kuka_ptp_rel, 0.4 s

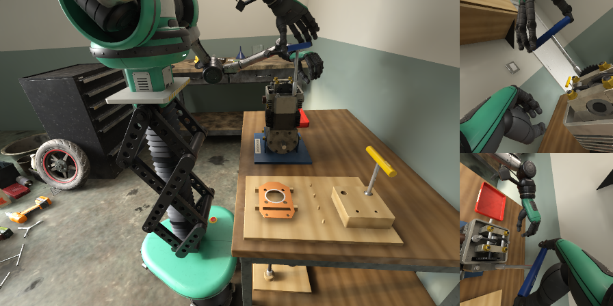R joints 129 23 -117 116 73 -50 41, 446 28 1168, 34 -26 -90, 59 81 -2, 96, tips 25 -8 121, 22 117 119, 3 120 124, -15 130 111, -33 115 94. L joints 18 24 0 93 85 -66 -60, 534 166 1041, 32 -49 -81, -42 69 -59, 16, tips 15 -31 124, 21 -62 125, 4 -62 125, -12 -63 122, -28 -65 109. Torso joints 377. Base. Camera 313 -736 1242, -11 85 -51, 99 9 -6

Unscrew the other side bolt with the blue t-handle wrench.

R: PTP_REL {A1 -4.59, A2 8.75, A3 1.14, A4 -1.81, A5 16.01, A6 12.71, A7 -41.36}
R: GRIP(92.5)
L: PTP_REL {A1 0.05, A2 -0.02, A3 -0.02, A4 -0.16, A5 0.02, A6 0.00, A7 -0.09}
L: GRIP(16.2)
